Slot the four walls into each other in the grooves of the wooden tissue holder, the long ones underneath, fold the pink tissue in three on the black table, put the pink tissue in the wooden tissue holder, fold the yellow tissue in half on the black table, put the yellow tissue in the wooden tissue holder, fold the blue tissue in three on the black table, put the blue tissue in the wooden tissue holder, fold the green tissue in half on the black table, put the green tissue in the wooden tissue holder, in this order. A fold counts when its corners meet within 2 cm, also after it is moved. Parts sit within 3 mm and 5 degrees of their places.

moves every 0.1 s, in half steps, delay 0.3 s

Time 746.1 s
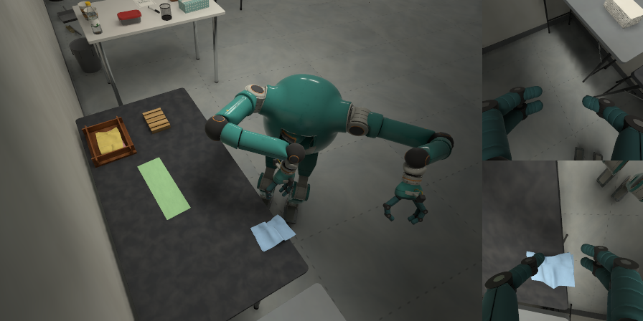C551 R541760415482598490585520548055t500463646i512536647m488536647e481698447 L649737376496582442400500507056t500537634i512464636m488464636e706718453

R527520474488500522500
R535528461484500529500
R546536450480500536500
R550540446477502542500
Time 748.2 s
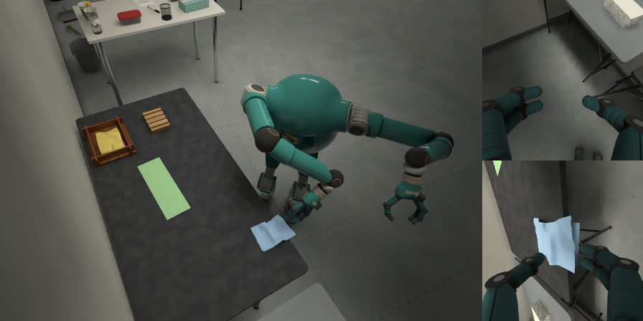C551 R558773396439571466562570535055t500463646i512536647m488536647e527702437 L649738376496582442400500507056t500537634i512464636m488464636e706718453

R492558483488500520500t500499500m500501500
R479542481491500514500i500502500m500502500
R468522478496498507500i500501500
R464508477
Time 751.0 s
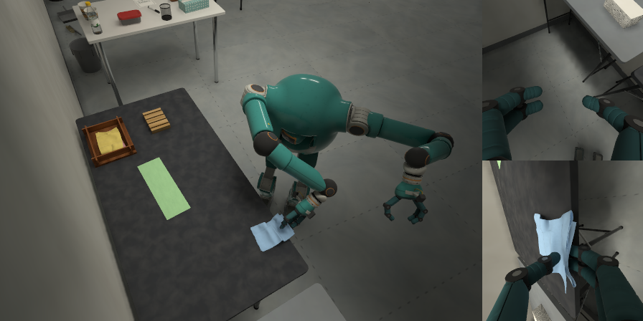C551 R551780389435566463558575533003t500490644i512511646m488511646e526707436 L649738376496582442400500507056t500537634i512464636m488464636e706718453

Rt500505500i500495500m500495500
Rt500505500i500494500m500495500
Rt500501499i500493499m500494499
R497494497t500506497i500494497m500495498
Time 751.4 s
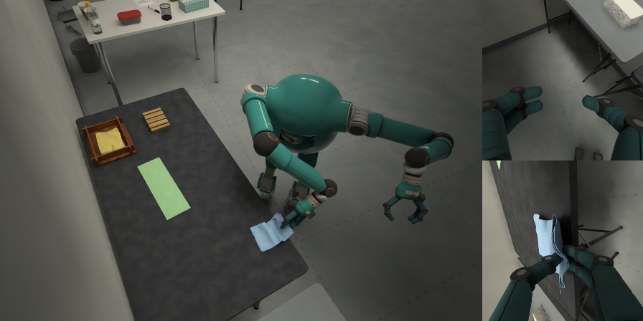C551 R551780389435566464558575533000t500493646i512507647m488507647e526707436 L649738376496582442400500507056t500537634i512464636m488464636e706718453

R492478494t500512494i500490495m500491496
R483460491499500499500t500518492i500488494m500488494
R478446488i500487494
R473438487501502499500
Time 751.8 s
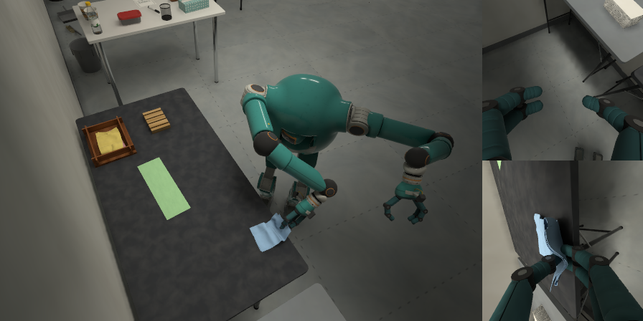C551 R550778389435566463558575533000t500493647i512505648m488505648e525706436 L649738376496582442400500507056t500537634i512464636m488464636e706718453

R472432488501506496500
R468430492502512493500e470454512
R463424497503522486500
R462420501506532480500
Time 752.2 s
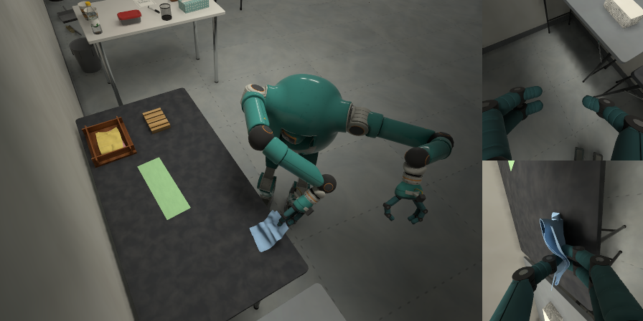C551 R545765386435568465560574532000t500493647i512506648m488506648e519698438 L649738376496582442400500507056t500537634i512464636m488464636e706718453

R460422505507538476500e474452519
R462424506507538476500e477452522
R463428505506536477500
R467440504506530480500
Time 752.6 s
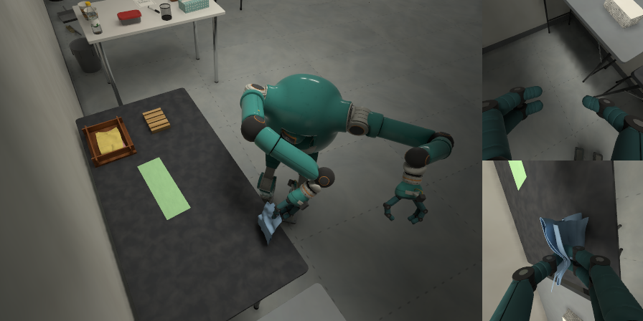C551 R536749386439577481574564520000t500493647i512506648m488506648e513688441 L649738376496582443400500507056t500537634i512464636m488464636e706718453

R476456504503524486500
R486472503502514490500
R494488500501506496500
hold
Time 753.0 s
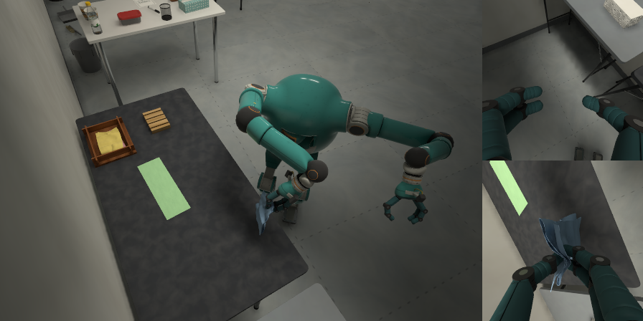C551 R530736388448585497585552504000t500493647i512506648m488506648e508683444 L649738376496582442400500507056t500537634i512464636m488464636e706718453

hold
hold
hold
hold
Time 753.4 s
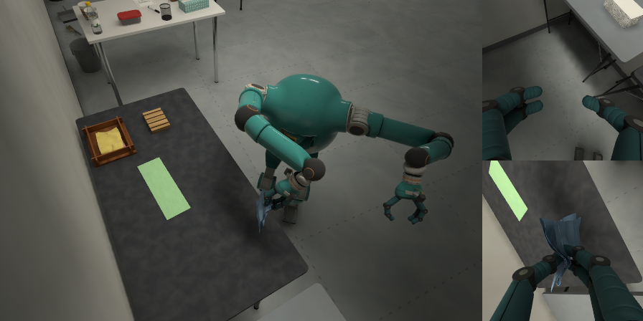C551 R529735388450586499586550502000t500493647i512506648m488506648e508683444 L649738376496582442400500507056t500537634i512464636m488464636e706718453

hold
hold
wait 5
B501499499
B503496491
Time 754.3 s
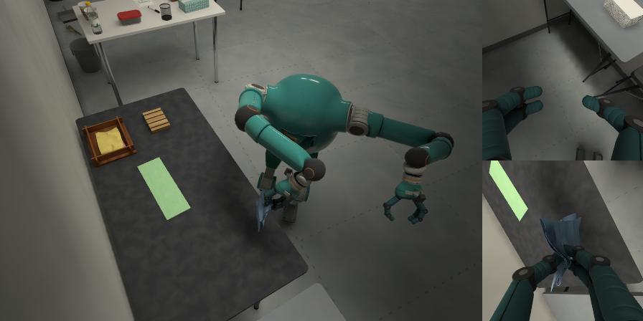C551 R529735388450586499586550502000t500493647i512506648m488506648e508683444 L649738376496582442400500507056t500537634i512464636m488464636e706718453

B507490478
B511482463
B515475450
B517470439
B519467431
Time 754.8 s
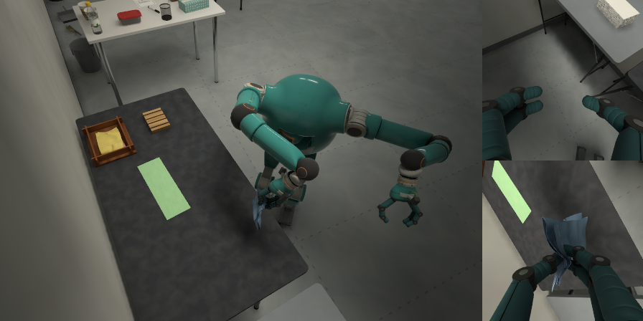C551 R517735390449586502586551497000t500493647i512506648m488506648e499683447 L636738371492582443401499513056t500537634i512464636m488464636e697718444

B520465427
B520465426
B520466429
B518468434
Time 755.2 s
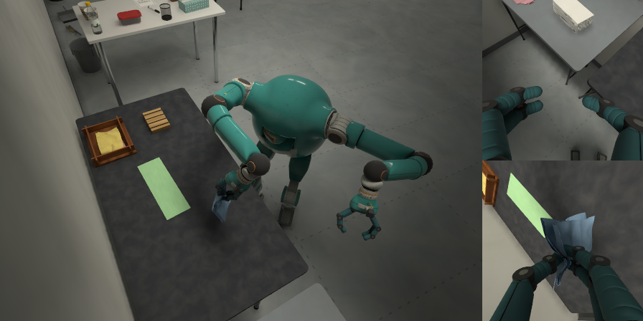C551 R476735401451586512584550480000t500493647i512506648m488506648e470683461 L589738360481582445405500532056t500537634i512464636m488464636e663717419

B516472443
B513478454
B509485468
R504498499 B505492483
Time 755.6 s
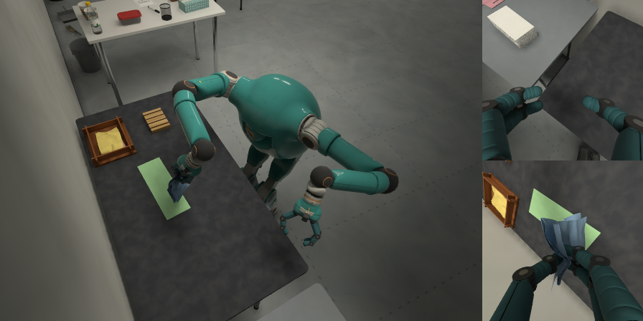C551 R438735421455587521579550464000t500493647i512506648m488506648e444683481 L540738358471582450413500550056t500537634i512464636m488464636e625717402

hold
hold
hold
hold
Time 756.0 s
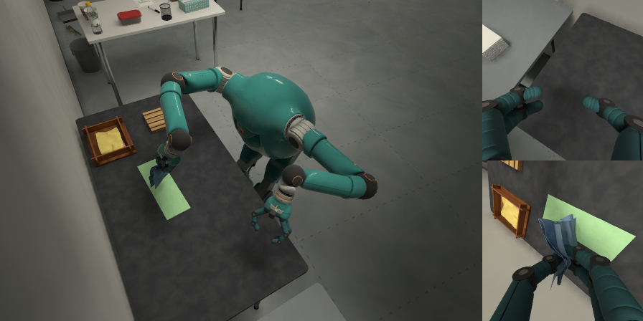C551 R427735429456587524576550459000t500493647i512506648m488506648e436683488 L525737360468582452417500555056t500537634i512464636m488464636e613717398

hold
hold
hold
hold
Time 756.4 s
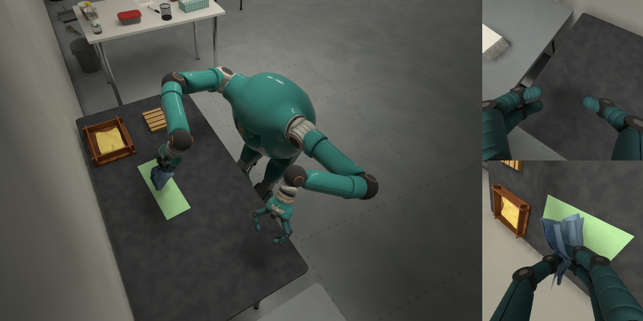C551 R428735429456586524576550459000t500493647i512506648m488506648e437683488 L526738359468582452417500555056t500537634i512464636m488464636e613718398

R485500514500502500500e492488514
R466500532502506501500e481482528
R441500554501512502500e464482546
R422502569501514502500e450488558
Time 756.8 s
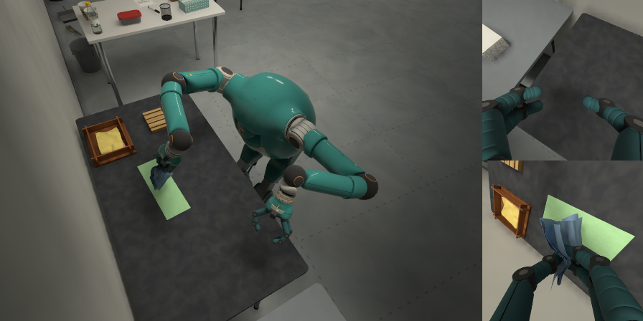C551 R427735430456586524576551459000t500493647i512506648m488506648e436682489 L526738359468582452417500555056t500537634i512464636m488464636e613718398

R409502582503516503500
R404500587503516503500
R403500588503518503500
R403502588504518501500
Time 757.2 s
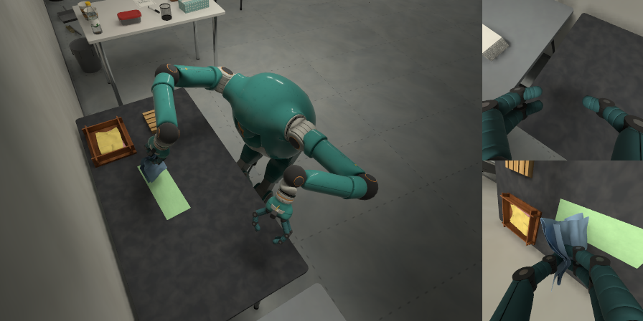C551 R411735444457585530570553452000t500493647i512506648m488506648e427679501 L526738359468582452417500555056t500537634i512464636m488464636e613718398

R403502588503518503500
R401502588503518503500
R401500588503516503500e474504561
R403500588503516503500
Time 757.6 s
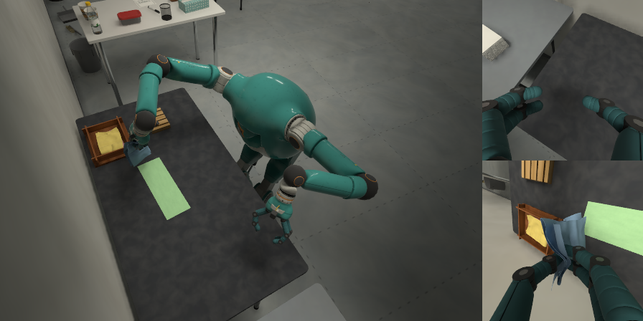C551 R390735463459584537563555445000t500493647i512506648m488506648e416680516 L526738359468582452417500555056t500537634i512464636m488464636e613718398

R404500587503518505500
R401502588503518505500
R401502588503516503500
R403502588503516503500
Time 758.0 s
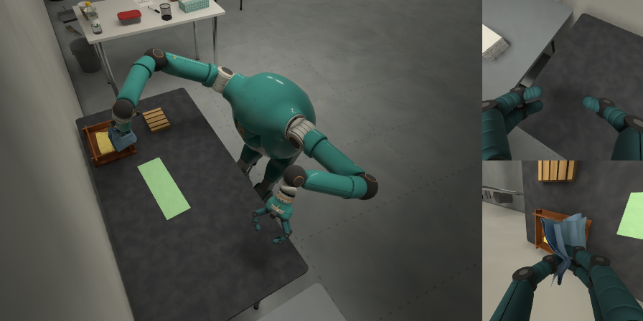C551 R370735482463582544554558439000t500493647i512506648m488506648e411682529 L526737359468582452417500555056t500537634i512464636m488464636e613718398

R407500583503516503500
R415500577503516505500e493512508
R435500560503512505500
R455500539501506502500
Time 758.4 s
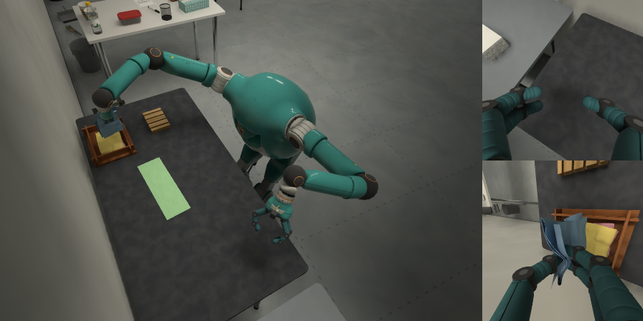C551 R349735501467580550545560434000t500493647i512506648m488506648e408686536 L526737359468582452417500555056t500537634i512464636m488464636e613718398

R478500519502502501500
hold
R500500500
R500500500499500502500
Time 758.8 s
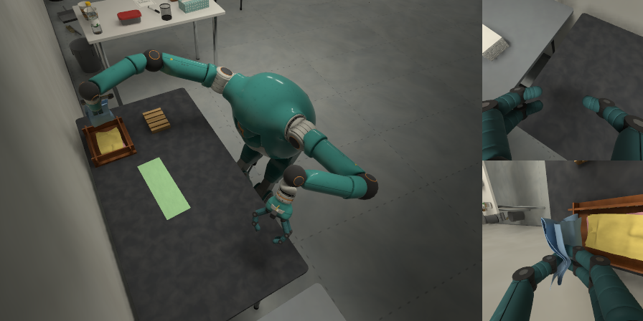C551 R339735510470579553540561432000t500493647i512506648m488506648e407688535 L526738359468582452417500555056t500537634i512464636m488464636e613718398

hold
hold
hold
hold
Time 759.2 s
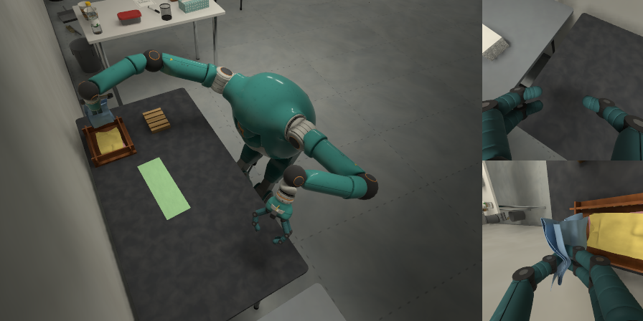C551 R339735510469579553540562432000t500493647i512506648m488506648e407688536 L526738359468582452417500555056t500537634i512464636m488464636e613718398

hold
hold
R499518504502500501500
R496536507506502502500
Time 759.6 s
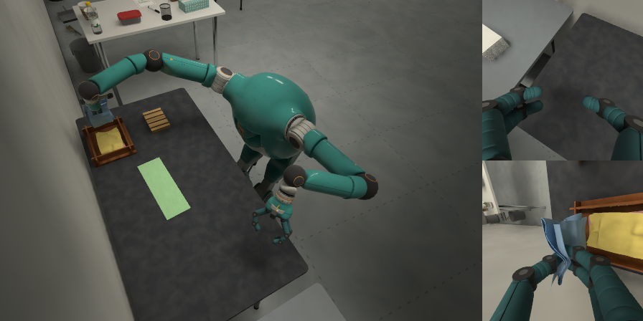C551 R339735510469579553540562432000t500493647i512506648m488506648e407688536 L526738359468582452417500555056t500537634i512464636m488464636e613718398

R493550510507502504500
R494552507507500504500
R504550493507500504500
R514546475507500504500
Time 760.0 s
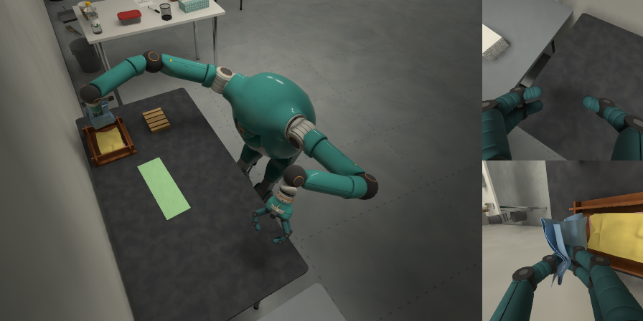C551 R338741512468577556538564434000t500493647i512506648m488506648e406691536 L526738359468582452417500555056t500537634i512464636m488464636e613718398

R522540459507500504500
R527534450
R530536448
R527538452497500497500
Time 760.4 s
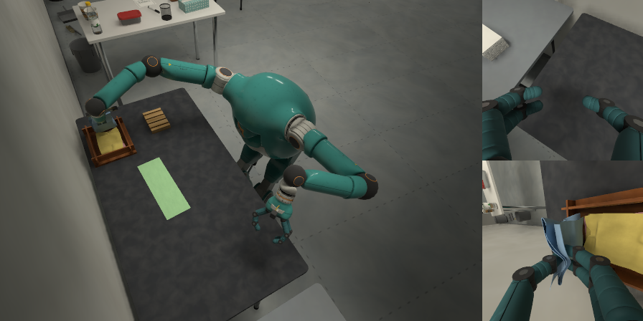C551 R340751508466572560536569437000t500493647i512506648m488506648e405695532 L526738359468582452417500555056t500537634i512464636m488464636e613718398

R524542459495500496500
R518540466491500495500
R514540473489500495500
R512536479489500495500
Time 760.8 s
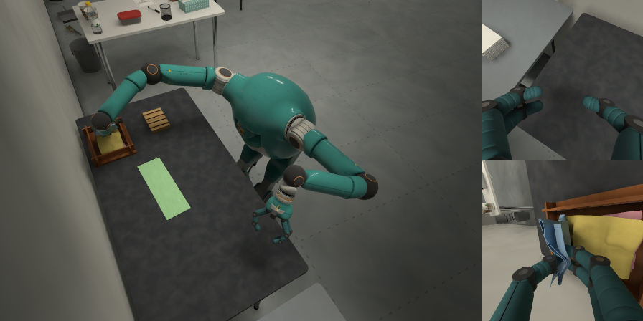C551 R346759497466573559537568436000t500493647i512506648m488506648e406698524 L526738359468582452417500555056t500537634i512464636m488464636e613717398

R509534482490500493500
R508530486490500493500
R505518491
hold
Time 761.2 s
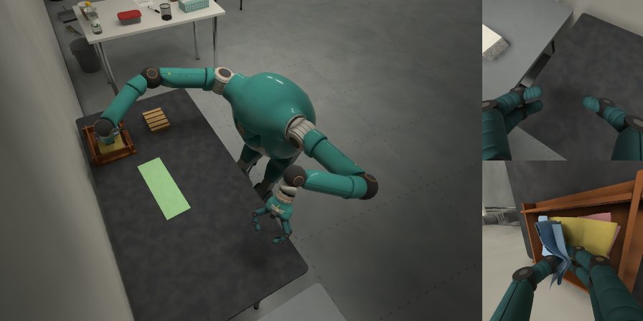C551 R349768492470579553539561431000t500493647i512506648m488506648e405702523 L526737359468582452417500555056t500537634i512464636m488464636e613717398

hold
hold
R499500502496500499500t500514493i500489495m500490495
R500498500491500495500t500503496i500499497m500500497
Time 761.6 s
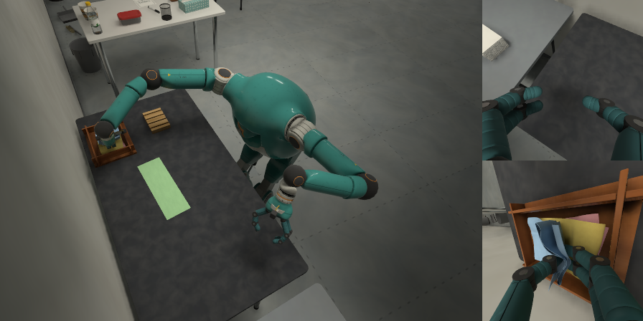C551 R350770491471581551540559430000t500493647i512506648m488506648e405703523 L526738359468582452417500555056t500537634i512464636m488464636e613718398

R500496500486500492500t500490499i500510499m500510499
R500496500482500491500t500485499i500514499m500514499
R498496501480500490500t500484500i500515500m500514500
R499496502482500489500t500492500i500508500m500508500
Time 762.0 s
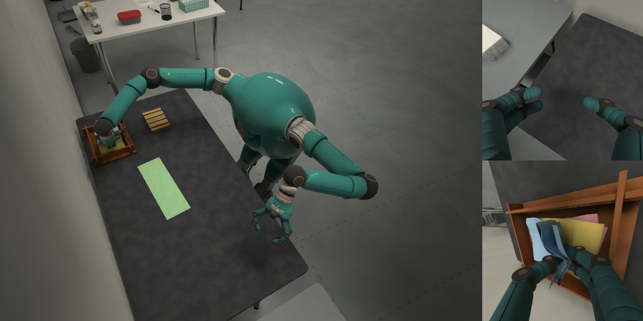C551 R350770491474585546542553427000t500492645i512507646m488507646e404702526 L526738359468582452417500555056t500537634i512464636m488464636e613718398

R499498502486500492500
R500496500487498494500t500496500i500505500m500505500
R501484498488498492500t500488500i500513500m500513500
R502472494484500491500t500480500i500520500m500520500
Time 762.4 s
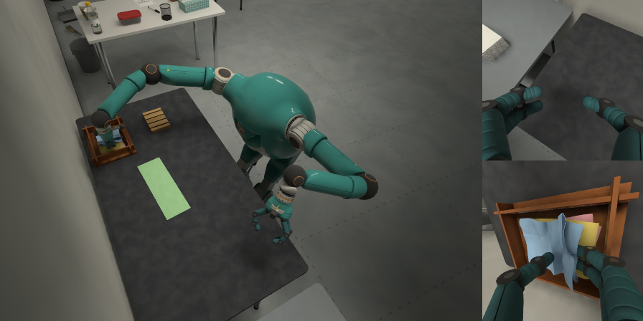C551 R350769491480592535545540421025t500478645i512520646m488520646e403701531 L526738359468582452417500555056t500537634i512464636m488464636e613718398

R504460493481498488500e502482521
R504458495479492488500t500490500m500510500e502478523
R503470497487474488500e503486524
R502488501495456490500
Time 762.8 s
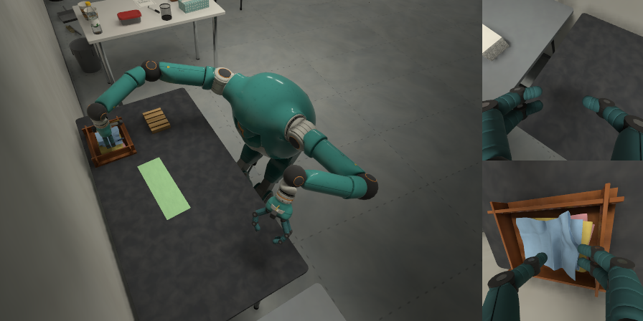C551 R350764490486596524549528417058t500462645i512537647m488537646e403699536 L526738359468582452417500555056t500537634i512464636m488464636e613718398

R499496502498440491500
R497496503496432491500
R499498504496426491500
R499498502496424491500
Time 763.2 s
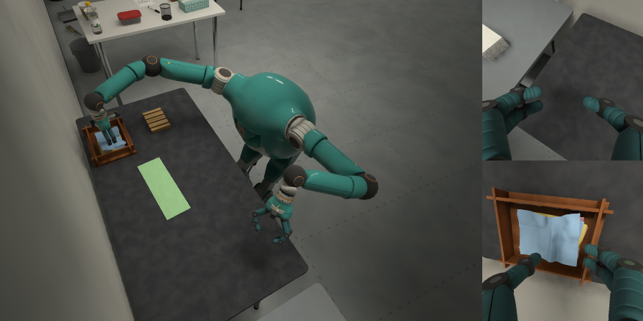C551 R351760489490598514573517433065t500458645i512540646m488540646e403697540 L526738359468582452417500555056t500537634i512464636m488464636e613718398

R499496502498424491500
R498496501498426491500
R498496501496426491500
R498498501496428491500
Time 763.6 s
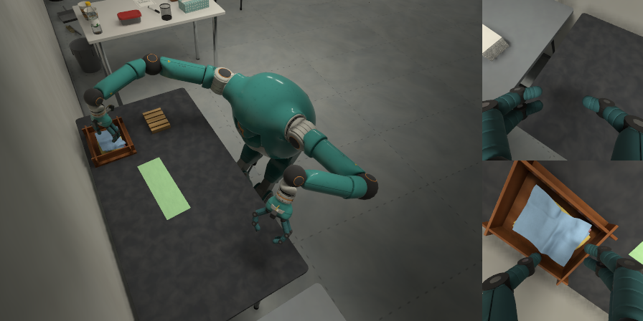C551 R351759490492600506598509481065t500458645i512541646m488540646e403699544 L526738359468582452417500555056t500537634i512464636m488464636e613718398

R499498502498436493500
R499498502498448493500
R499498502499464496500
R498498499499476498500
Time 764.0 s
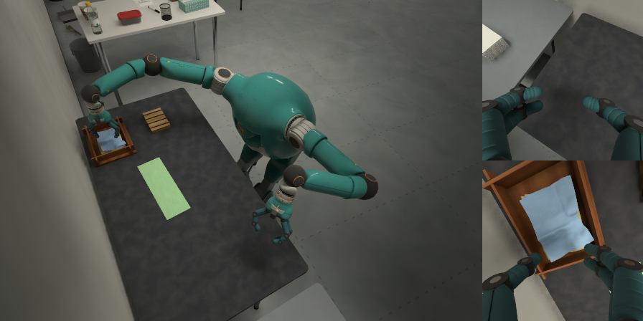C551 R350759490498600501595501532065t500458645i512541646m488540646e402700544 L526738359468582452417500555056t500537634i512464636m488464636e613718398

hold
R500500500500496500500
hold
hold
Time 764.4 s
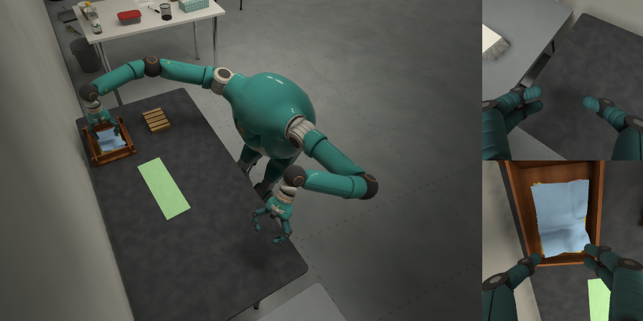C551 R350758490501600500587499550065t500458645i512541646m488540646e402701543 L526738359468582452417500555056t500537634i512464636m488464636e613718398

R501518498e500502500
R501536496e498508499
R502548494e498510499
R503550497e496516501
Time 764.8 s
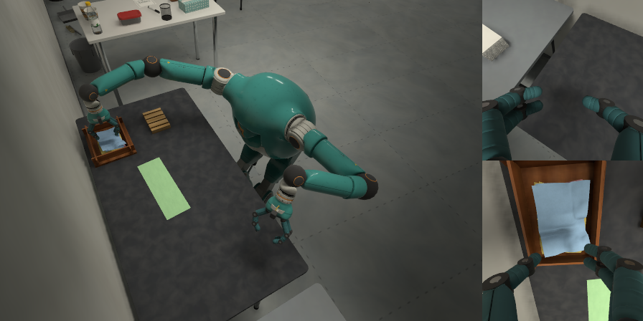C551 R350760490501600500587499550065t500458645i512541646m488540646e402701544 L526738359468582452417500555056t500537634i512464636m488464636e613718398

R501548498
R500544500
R501536498
R500532500
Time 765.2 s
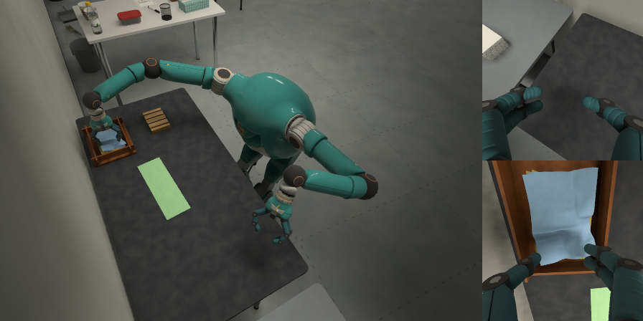C551 R351770489501600501587499550065t500458645i512541646m488540646e401705543 L526738359468582452417500555056t500537634i512464636m488464636e613718398

R498518499
R500504500
R500480500
R499460504
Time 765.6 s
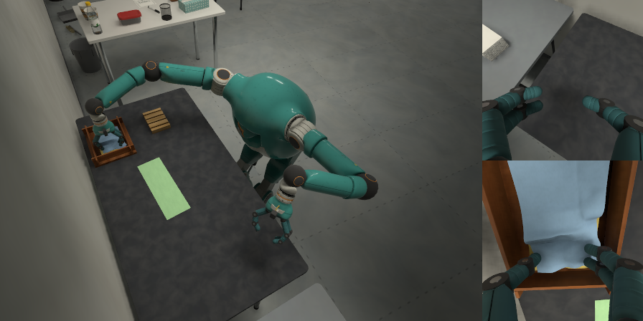C551 R351777489501600500587499550065t500458645i512541646m488540646e401707543 L526737359468582452417500555056t500537634i512464636m488464636e613718398

R489450524
R474452545
R459470569
R453492584
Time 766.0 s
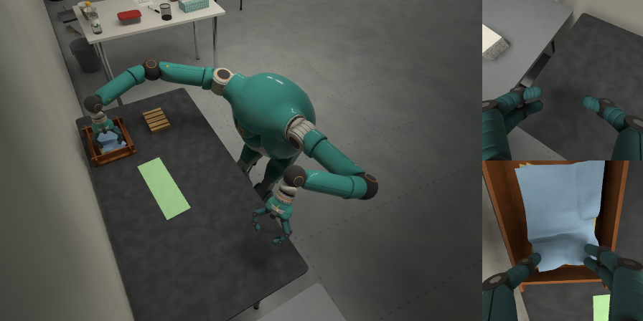C551 R350770491501600500587499550065t500458645i512541646m488540646e401705545 L526738359468582452417500555056t500537634i512464636m488464636e613718398

R456508581
R463516564
R477528537
R489538516
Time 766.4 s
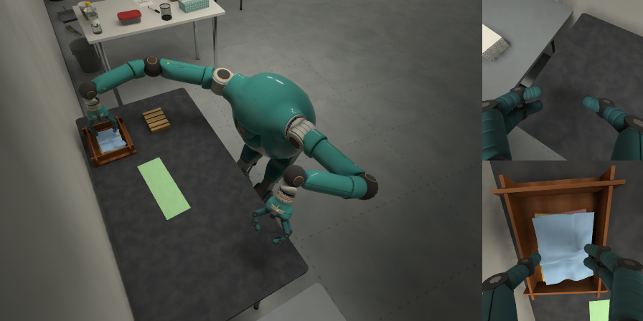C551 R341767507501600500587499550065t500458645i512541646m488540646e401705550 L526737359468582452417500555056t500537634i512464636m488464636e613718398

R497542503
R500538500
R500524500
R500504500
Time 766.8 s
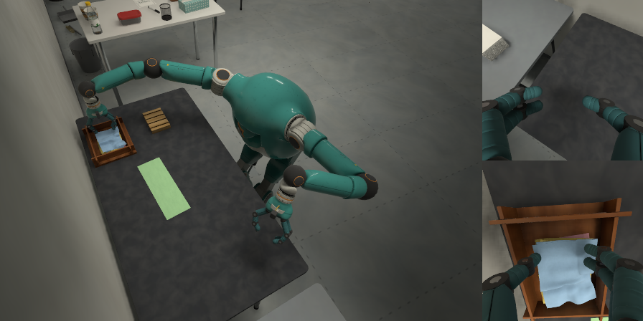C551 R338774512502600500587499550065t500458645i512541646m488540646e401709551 L526738359468582452417500555056t500537634i512464636m488464636e613718398

R501482498
R503462497
R503444497
R506434495499502502500e507466504
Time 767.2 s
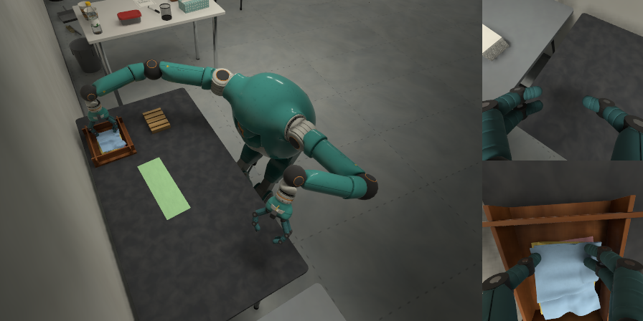C551 R338775512501600500587499550065t500458645i512541646m488540646e401709551 L526738359468582452417500555056t500537634i512464636m488464636e613718398

R517436492498506508500e512458531
R529444492494512515500
R538458492492516521500
R541468489491518524500
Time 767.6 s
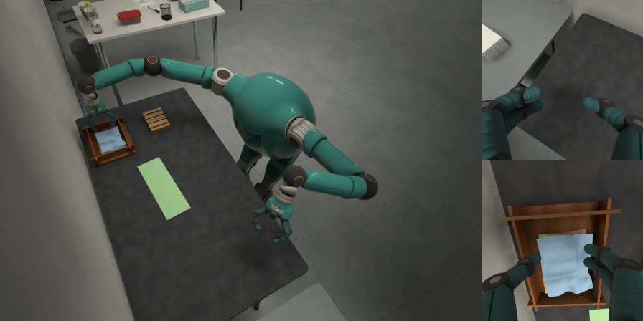C551 R339763510499600500588501548065t500458645i512541646m488540646e402702553 L526737359468582452417500555056t500537634i512464636m488464636e613717398

R544474486490518526500
R546476486488518526500
R545478488489520524500
R543478490489518522500
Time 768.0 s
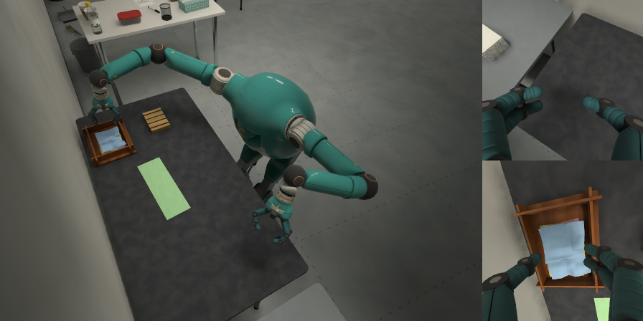C551 R347755508480598495591521536065t500458645i512541646m488540646e407698569 L526738359468582452417500555056t500537634i512464636m488464636e613718398

R534482489492514519500
R525486493494512513500
R514494496498506508500
R504498499499502502500
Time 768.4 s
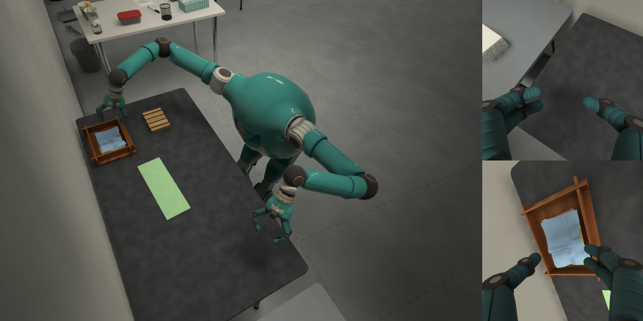C551 R355750506462592491589539523065t500458645i512541646m488540646e410697579 L526738359468582452417500555056t500537634i512464636m488464636e613718398

hold
hold
R509502490502492499500t500498500i500502500m500503500
R519504478504482499500
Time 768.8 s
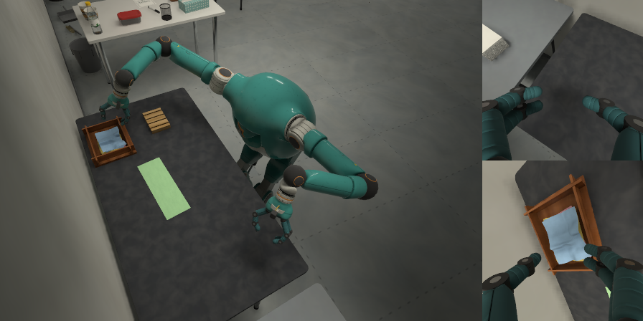C551 R357749505459591491589542520065t500458645i512541646m488540646e411697580 L526738359468582452417500555056t500537634i512464636m488464636e613718398

R533506464507470498500i500502500
R546506451509460496500
R558508436514448496500
R568510424516438494500e485488452
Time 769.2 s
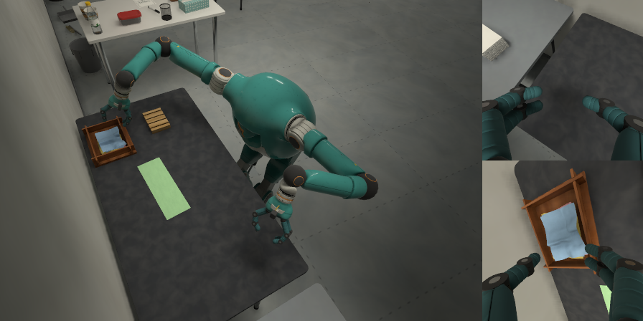C551 R361750501461591489586540532069t500456645i512542646m488543646e410697578 L526738359468582452417500555056t500537634i512464636m488464636e613718398

R574510417516434494500e484486441
R574510417516434494500e484488433
R574512417517434492500e484492425
R574510417517434492500e487494417
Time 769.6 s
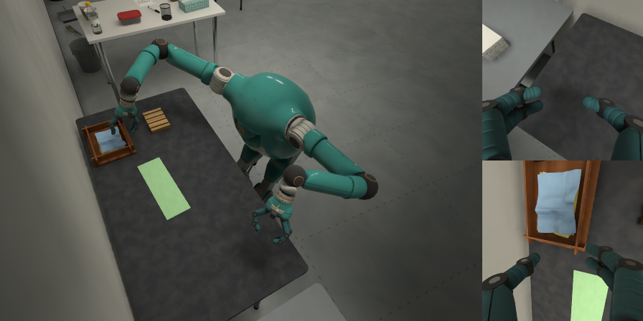C551 R375752486471594484565531569069t500456645i512542646m488543646e407695569 L526737359468582452417500555056t500537634i512464636m488464636e613717398

R574514417516434494500e490496412
R574520417516434494500e495498411
R572526419516436494500
R569532422514438494500
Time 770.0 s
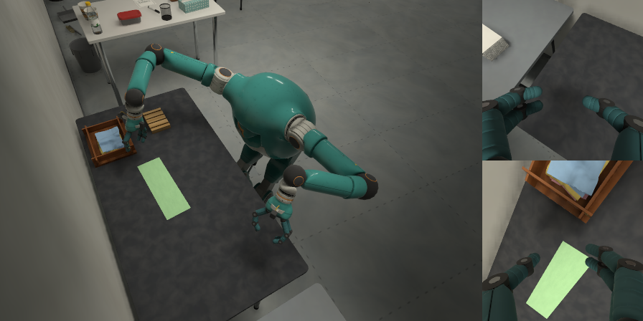C551 R391754468484598486526518595069t500456645i512542646m488543646e404693551 L526738359468582452417500555056t500537634i512464636m488464636e613717398

R566540425514440494500
R562544429514442496500
R559540434512446495500
R550534442509454496500
